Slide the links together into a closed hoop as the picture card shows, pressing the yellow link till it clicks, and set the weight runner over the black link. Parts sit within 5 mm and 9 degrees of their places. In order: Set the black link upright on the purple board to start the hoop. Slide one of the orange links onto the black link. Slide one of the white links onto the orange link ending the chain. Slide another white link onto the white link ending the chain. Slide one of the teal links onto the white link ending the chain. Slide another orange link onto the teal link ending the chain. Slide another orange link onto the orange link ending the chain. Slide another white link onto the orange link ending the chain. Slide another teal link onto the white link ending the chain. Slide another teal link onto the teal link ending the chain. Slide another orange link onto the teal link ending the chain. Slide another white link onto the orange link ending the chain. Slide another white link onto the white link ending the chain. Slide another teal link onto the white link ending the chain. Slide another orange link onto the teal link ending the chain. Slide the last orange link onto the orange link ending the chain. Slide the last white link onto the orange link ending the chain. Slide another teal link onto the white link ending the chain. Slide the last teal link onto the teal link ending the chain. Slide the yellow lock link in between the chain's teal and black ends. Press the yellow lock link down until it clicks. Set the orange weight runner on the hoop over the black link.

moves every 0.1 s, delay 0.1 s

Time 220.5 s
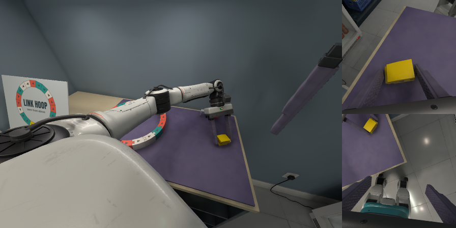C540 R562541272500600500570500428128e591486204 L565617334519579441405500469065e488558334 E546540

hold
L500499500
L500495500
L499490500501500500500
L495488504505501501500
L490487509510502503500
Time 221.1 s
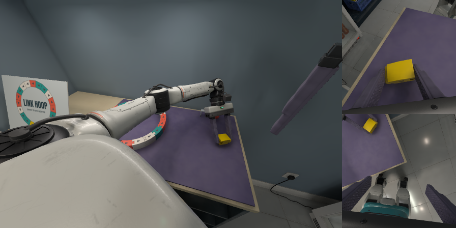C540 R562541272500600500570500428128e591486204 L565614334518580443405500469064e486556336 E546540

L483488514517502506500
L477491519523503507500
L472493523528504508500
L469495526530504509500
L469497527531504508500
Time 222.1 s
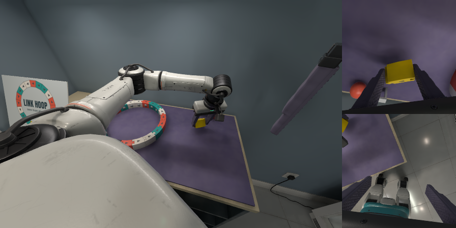C540 R562541272500600500570500428128e591487204 L535609359493591542402500482064e465542344 E546540

L474505522528503505500
L479507517523503504500
L486509512516502502500
L491511508510501501500e504503499
L496511504e505496500
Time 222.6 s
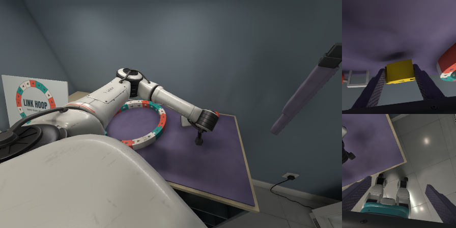C540 R562541272500600500570500428128e591486204 L523613369490563577401500487064e464546344 E546540

L499508501e504496500
L500505500
L500504500500500500524
hold
hold
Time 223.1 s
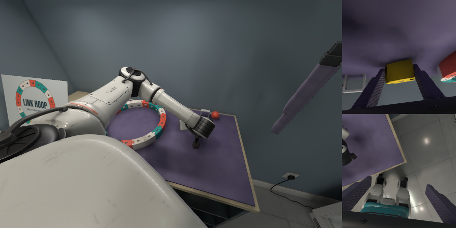C540 R562541272500600500570500428128e591486204 L522616370490562578401500488064e465545344 E546540

hold
hold
hold
L500499500
L500495499496500500500
L500490499491499499500
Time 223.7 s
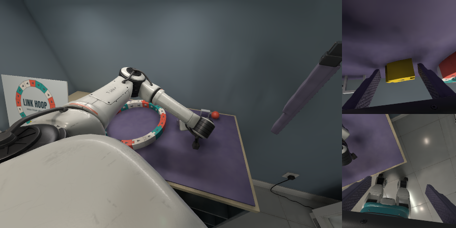C540 R562541272500600500570500428128e591486204 L522616370490562578401500488088e464544344 E546540

L499487500485493497500
L499487500479486496500
L499487499475477493500
L499487498474468489500
L499489498475461485500
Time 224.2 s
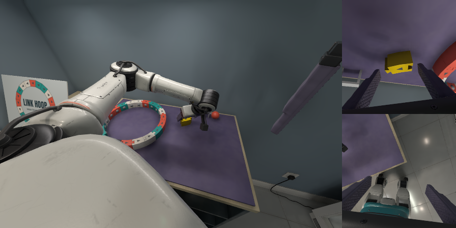C540 R562541272500600500570500428128e591486204 L522608369481587546408501460088e461539344 E546540

L500492497478458483500
L499495498483457482500
L499498499489456483460
L499499499495456487460
L499500499498457492460e485499500
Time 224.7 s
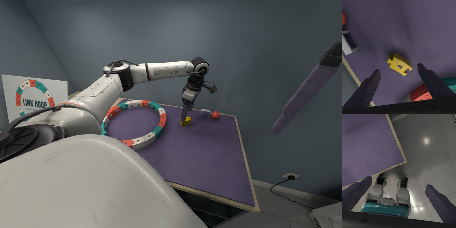C540 R562541272500600500570500428128e591486204 L522605368495600502468500405088e453541344 E546540

L500501499500463496500
L500502499500470499473
L499502499500479500500
L499500500500487500500
L500500500500493500500
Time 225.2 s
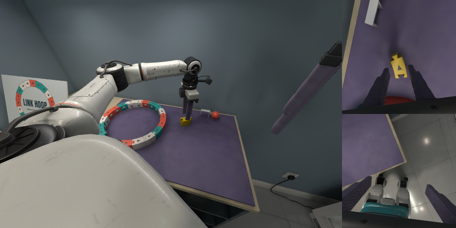C540 R562541272500600500570500428128e591486204 L521605368500600500526500403044e450541344 E546540

hold
hold
hold
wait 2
L500506499500499500500
L500512498500497500500
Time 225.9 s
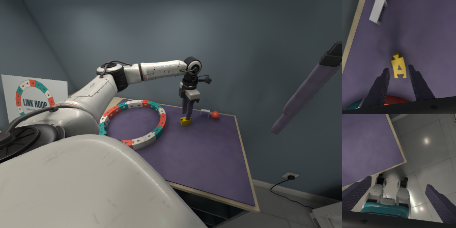C540 R562541272500600500570500428128e591486204 L521606368500600500530500405044e450541344 E546540

L499514499
L499513500
L500509500
L500505500500500500477
L500503500
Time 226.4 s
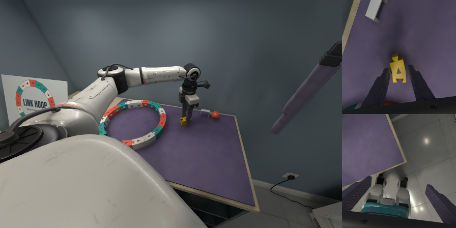C540 R562541272500600500570500428128e591486204 L521612367500600500532500405044e450543344 E546540

hold
hold
hold
hold
L500498499
L500491499
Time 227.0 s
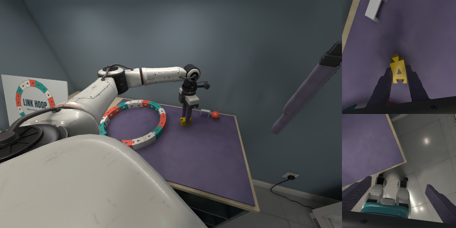C540 R562541272500600500570500428128e591486204 L521612367500600500532500405032e450543344 E546540

L500483500
L500476500
L499471500
L492474500500502500500
L483480499500504500500
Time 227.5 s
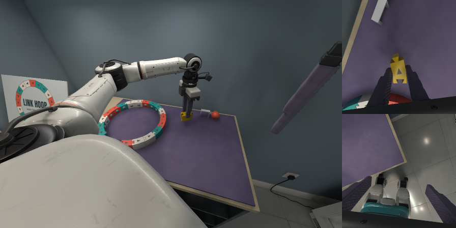C540 R562541272500600500570500428128e591486204 L520600367500600500531500405032e448539344 E546540

L470488498500507500500
L459495497500510500500
L449499496499513500500
L443500494499514501500
L441500491499514501500
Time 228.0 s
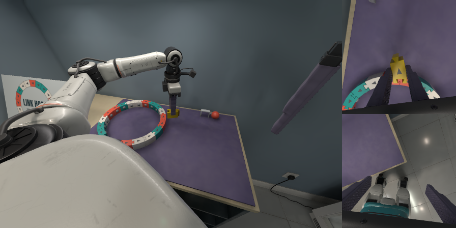C540 R562541272500600500570500428128e591486204 L496596365500600501511501401032e426539339 E546540

L441500489499515501500
L442500487499515501500
L442500484499515501500
L443500481500514500500
L444500478500514500500
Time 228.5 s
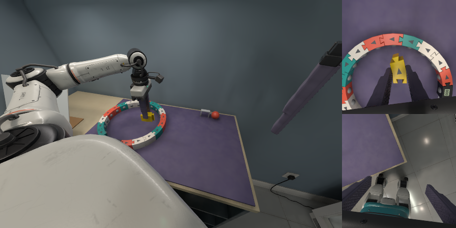C540 R562541272500600500570500428128e591486204 L463596357500600501482501402032e398538320 E546540

Re501500500 L445500475499515501500e463501452
L447500473499515501500e467504449
L449500471499514500500e472503445
L451500469499514501500e477503442
L459501473499512501500e485504451
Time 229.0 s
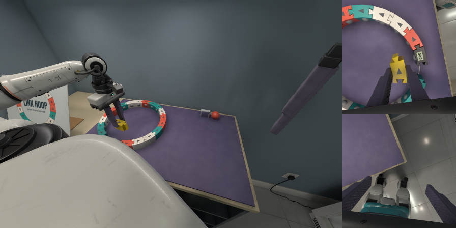C540 R562541272500600500570500428128e591487204 L434597341500600501455501411032e380540289 E546540

L468504478499510501500e491503460
L479507485499507501500e494502471
L488509491e498501484
L494509496500501500500e500502493
L498507500500501500500
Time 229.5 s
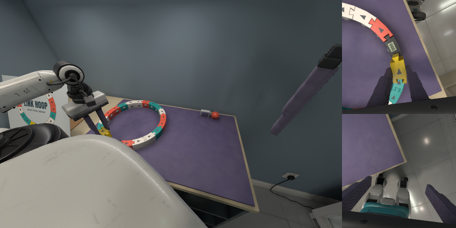C540 R562541272500600500570500428128e591487204 L423601334500600500446500416032e378541274 E546540

L500503501
hold
hold
L500501500
L500502500500499500500
hold
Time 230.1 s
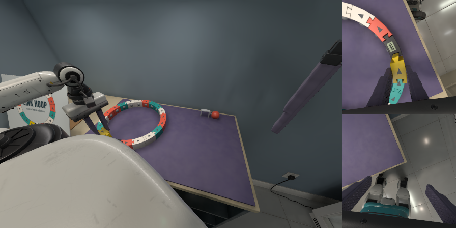C540 R562541272500600500570500428128e591486204 L423601334500600500446500416032e378541275 E546540

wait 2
L500501500
L500502500501500501500
L500504500
L500506500
L500511500
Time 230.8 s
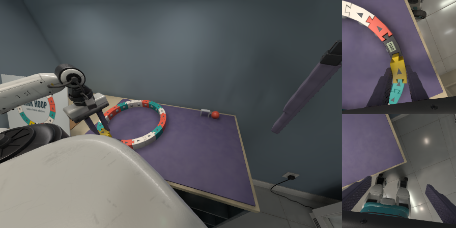C540 R562541272500600500570500428128e591487204 L423603334499600501446500416032e378540274 E546540

L500515500
L500516500
L500514500
L500511500e500504499
L500508500500500500512
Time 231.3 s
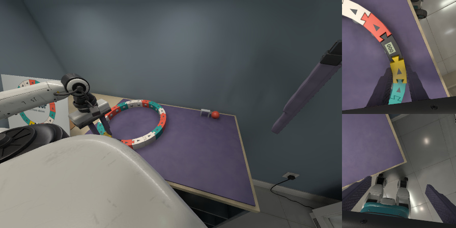C540 R562541272500600500570500428128e591486204 L423611334499600501446500416032e378541274 E546540

hold
L500501500
hold
hold
hold
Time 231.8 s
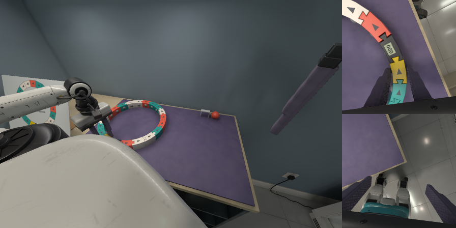C540 R562541272500600500570500428128e591487204 L423613334499600501446500416044e378542274 E546540

hold
hold
L500494500
L500488500500499500528
L501490499500495500500
L502494499500489500500
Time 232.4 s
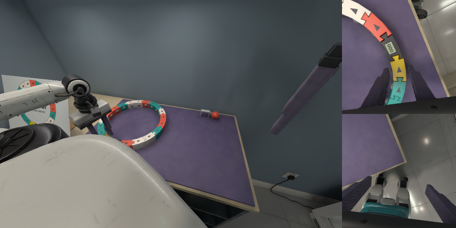C540 R562541272500600500570500428128e591487204 L423609334499600501449500414053e378541274 E546540

L503497498499480500500e501502504
L505499498499473500500
L507500498500467500500
L508500497500462500500e500502503
L508500497500460499500e501503503
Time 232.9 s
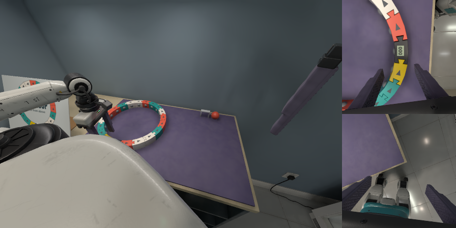C540 R562542272500600500570500428128e591487204 L426609333499600499502499400072e378542276 E546540

L507500497500461499500e501504502
L507500497500461500500e500502502
L508500497500460500500e501501504
L508500497500460499500e500500501
L507500497500462499500e500503500
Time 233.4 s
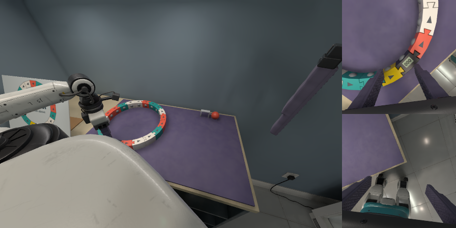C540 R562542272500600500570500428128e591487204 L431609331501600499571499429072e378543277 E546540

L506500497500467499500
L505501499500474500500
L503502499500483500500
L502504499500490500500
L500506499
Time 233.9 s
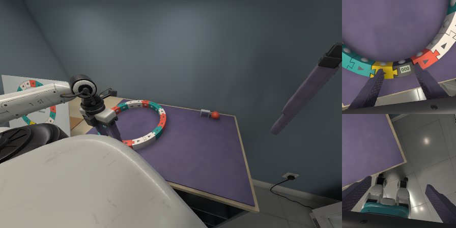C540 R562541272500600500570500428128e591487204 L433610330501600500594499466072e378543278 E546540

L500507500500499500500
L500508500
L500513500
L500516500e500505499
L500519500
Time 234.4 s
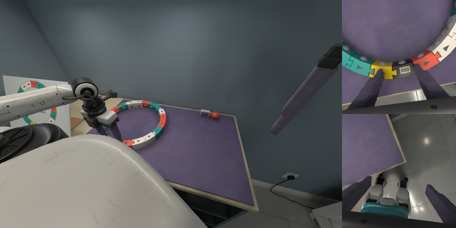C540 R562542272500600501570501428128e591487205 L432611331500600501594500467073e378543279 E546540

L500519500
hold
L500513500
L500507500
L500500500
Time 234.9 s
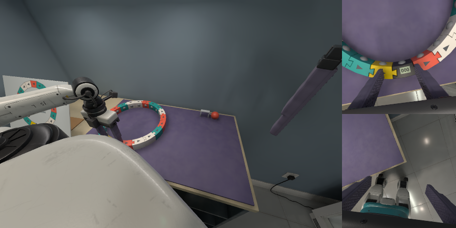C540 R562542272500600500570500428128e591487204 L433611330500600500594500467073e378543279 E546540

L500494500
L500493500
L500496500
hold
hold
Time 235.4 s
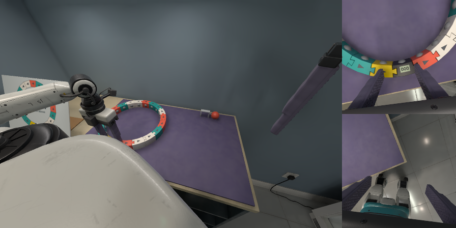C540 R562541272500600500570500428128e591487204 L433609330501600500594499467072e378543278 E546540

L499500501500494499472
L497500502500487500500e499504497
L494500503500479500500
L492500503500470500500
L490500504500462501500e500500497
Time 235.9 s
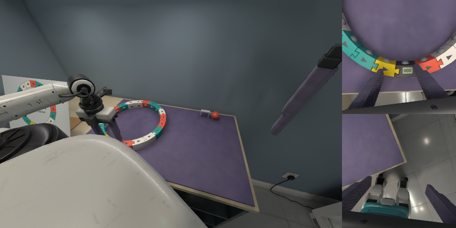C540 R562542272500600500570500428128e591487204 L430609331502600500600498499056e378543276 E546540

L489500504500458501500e499502495
L488501505500456501500e500502497
L488500505500457501500e500502497
L491500503500464500500e500499497
L493501502500471500500e500499498
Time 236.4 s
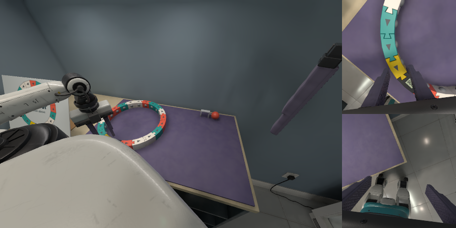C540 R562541272500600500570500428128e591487204 L424608333501600500571499571044e378544274 E546540

L495500502500480501500e500500500
L497500501500489500500e501502500
L498506501500495500500
L499511500
L500511500
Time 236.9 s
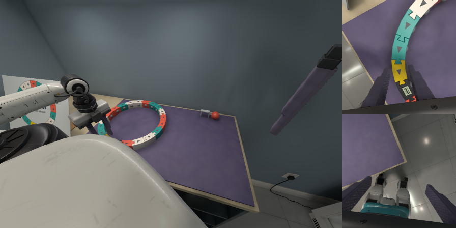C540 R562542272500600500570500428128e591487204 L423611334500600500554500584044e378545274 E546540

L500507500500501500477
L500504500
L500501500500500500500
L500500500
hold
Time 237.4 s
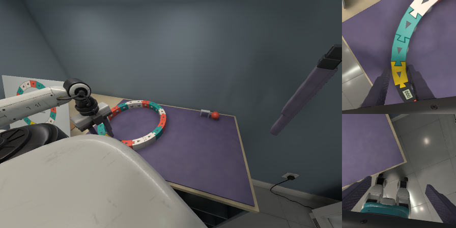C540 R562542272500600500570500428128e591487204 L423613334500600500555500584033e378545274 E546540

hold
hold
L500498500
L500497500
hold
L500499500
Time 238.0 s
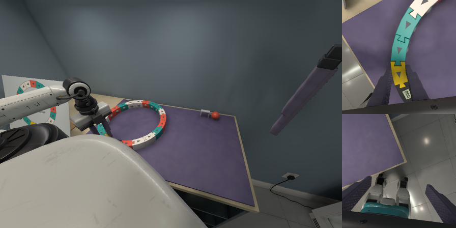C540 R562542272500600500570500428128e591487204 L423613334500600500555500584032e378544274 E546540

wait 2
L500502500
L501503500500500500512
L501502500
L500501500
hold
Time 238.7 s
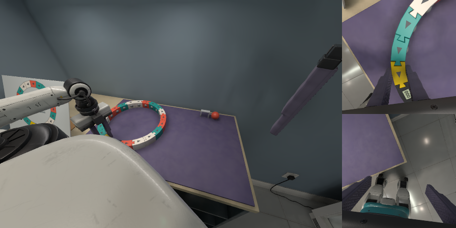C540 R562542272500600500570500428128e591487204 L423613334500600500555500584044e378544274 E546540

hold
hold
L500492500
L501484500500501500500
L505481502500506500500e501501507
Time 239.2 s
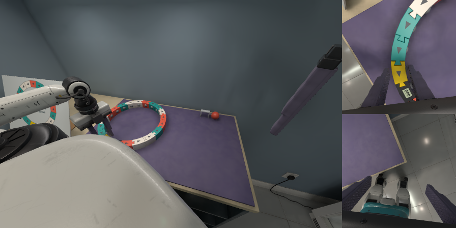C540 R562542272500600500570500428128e591487204 L423610334500600500555500583044e378544274 E546540

L510481506500512500540
L516484512500522500540
L523489516500531500540
L529495519499538500540e509499539
L532499522500542500540e513501542
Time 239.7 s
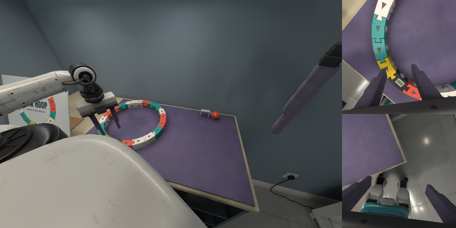C540 R562541272500600500570500428128e591487204 L433602341500600500588500548081e380543289 E546540

L534500523500544500540e515497542
L534500522500545500529e517494540
L534500522500545500500e521498538
L534500522501545499500
L534500522501544499500
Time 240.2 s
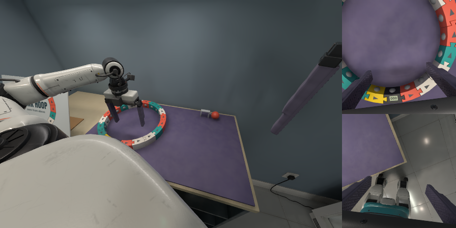C540 R562542272500600500570500428128e591487204 L453602354500600500593500463128e391541311 E546540

L535500521500544500500
L535500521501545500500
L535500521501545499500
L534500521500544499500
L535500521500545500500
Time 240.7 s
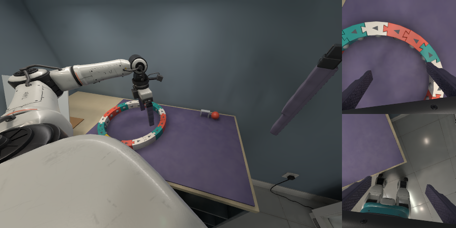C540 R562542272500600500570500428128e591487204 L472602366500600499533499405128e407539328 E546540

L535500520501545500500
L535500520501545499500
Re500501500 L535499521501545499500e534496517
L535500521501544500500
L535499520501544500500
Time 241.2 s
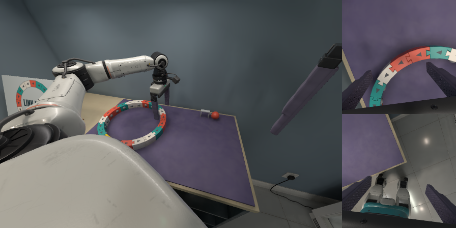C540 R562541272500600500570500428128e591487204 L492602377500600500448500414128e427537339 E546540

L535500519500545500500
L535500520501545499500
L534500520501544499500
L529500517501537500500
L522501513501529500500
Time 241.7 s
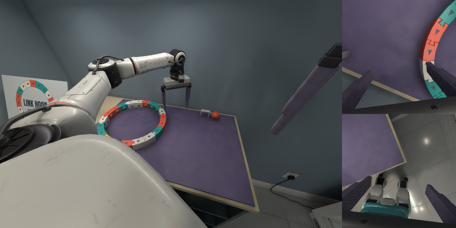C540 R562541272500600500570500428128e591487204 L510602387500600499402500479128e449537344 E546540

L514500509501520500500
L509500506501511500500
L505500503501505500500
hold
hold
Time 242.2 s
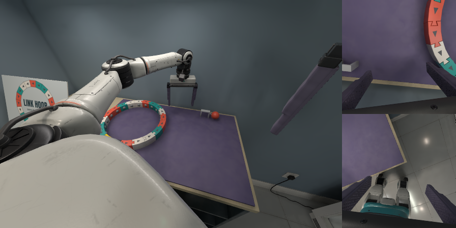C540 R562541272500600500570500428128e591487204 L515602390499600500400499501128e456537344 E546540

hold
B500500495
B500500482
B500500464
R501500499 L502499499 B500500450
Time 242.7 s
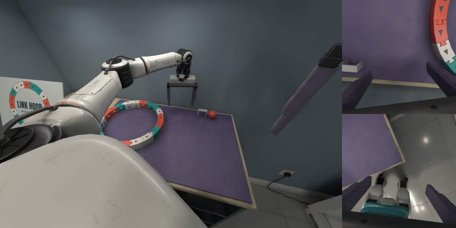C540 R562541272500600500570500428128e591487204 L515602390500600500400500500128e456537344 E546540

B500500443
R501500499 L501500499 B500500443
B500500451
B500500466
R499500501 L499500501 B500500484
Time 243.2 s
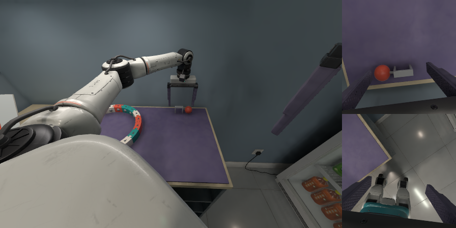C540 R562541272500600500570501428128e591487204 L515602390499600500400499500128e456537345 E546540

L497500501
hold
hold
R500500500 L501500500
hold
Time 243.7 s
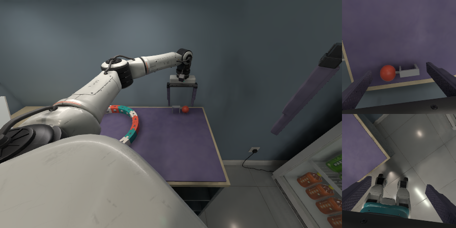C540 R562541272500600500570500428128e591487204 L515602390500600501400500500128e455537345 E546540

hold
L500500498
L501500498
L501502506
L501504515
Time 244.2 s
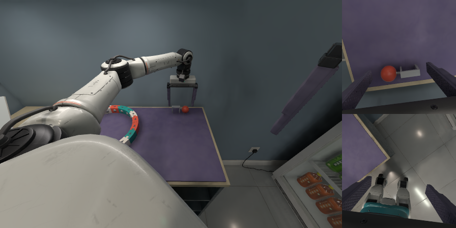C540 R562541272500600500570500428128e591487204 L515602391500600501400500500128e456538345 E546540

L501506514
L500505509
L500503504
hold
hold
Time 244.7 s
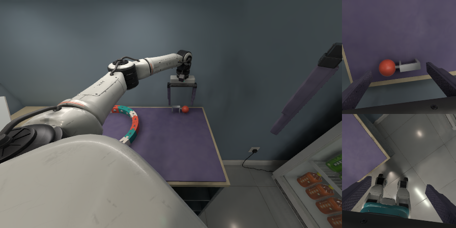C540 R562541272500600500570500428128e591487204 L515605395500600500400500500128e460538344 E546540

hold
L500504501
L500509501
L501515500
L501518500
L500520501
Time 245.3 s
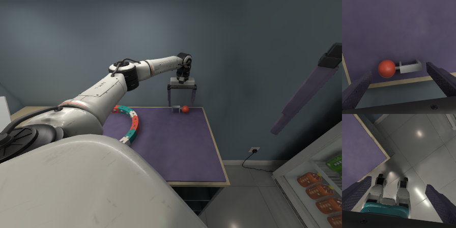C540 R562541272500600500570500428128e591487204 L516610395499600500400499500128e461541344 E546540

L499519500
L500514500
L500509500500500500470
L500505500
hold
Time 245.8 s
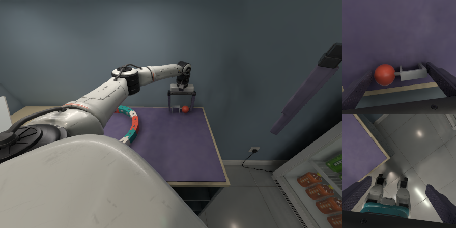C540 R562541272500600500570500428128e591487204 L516617395499600500400499500128e461544344 E546540

hold
hold
hold
L500498500
L500492500
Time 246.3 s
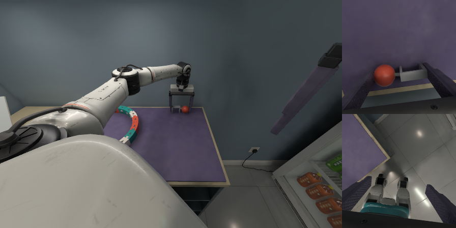C540 R562541272500600500570500428128e591487204 L516618395499600500400499500112e461544344 E546540

L500483500
L500475500
L500470499500499500500
L498471497500494500500
L494477494500488500500
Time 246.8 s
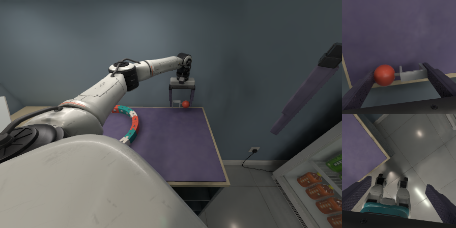C540 R562541272500600500570500428128e591487204 L515605395499600501400499496112e460539344 E546540

L488486490500479499500
L484493485500471499500
L481497481499464500500
L479499479499459500500
L477500478499458500500
